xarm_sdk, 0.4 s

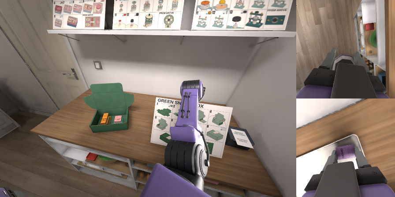R 125 -882 25, 4 -29 -96, -99 -14 1, 55. L 484 112 166, 34 0 -94, -1 -100 0, 60. Base. Head -59 36. Camera 95 -76 619, 42 -69 -59, -86 -52 0
right.set_servo_cartesian([125.2, -882.1, 24.7, 179.7, -17.0, -82.0])
right.set_gripper_position(499)
left.set_servo_cartesian([484.2, 111.9, 166.0, -179.9, -20.1, -0.5])
left.set_gripper_position(544)
base.move(0.0, 0.0, 0.0)
head.move(-58.9, 36.1)

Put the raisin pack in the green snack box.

right.set_servo_cartesian([130.6, -878.5, 57.1, 179.7, -17.0, -81.7])
right.set_gripper_position(452)
left.set_servo_cartesian([484.2, 112.3, 165.9, -179.9, -20.1, -0.5])
